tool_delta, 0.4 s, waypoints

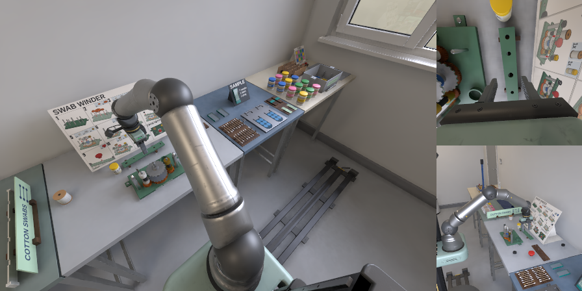R -363 615 557, 0 100 0, -68 1 73, 52. Base. Camera 675, 0 73 68, 100 0 0

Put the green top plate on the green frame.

R502504502499500500500 B500500500
